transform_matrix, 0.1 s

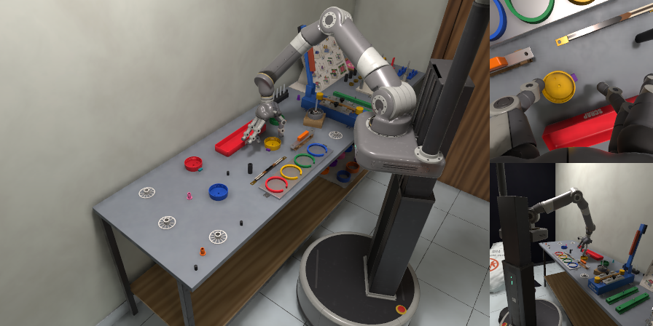R 517 -257 880, -13 20 -97, 79 62 2, 99, tips 0 -63 176, 30 125 157, 0 60 178, -30 125 157. Base. Camera 355 1282 1949, 14 -77 -62, -98 -18 0
matrix: -0.604 0.786 -0.132 0.517 0.760 0.618 0.200 -0.257 0.239 0.021 -0.971 0.880; gripper: 0.099; thumb: 0.000 -0.063 0.176; index: 0.030 0.125 0.157; middle: 0.000 0.060 0.178; ring: -0.030 0.125 0.157
base: 0.000 0.000 0.000

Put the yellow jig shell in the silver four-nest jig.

matrix: -0.603 0.786 -0.133 0.513 0.761 0.617 0.199 -0.266 0.239 0.019 -0.971 0.865; gripper: 0.100; thumb: 0.000 -0.064 0.176; index: 0.030 0.125 0.156; ring: -0.030 0.125 0.156
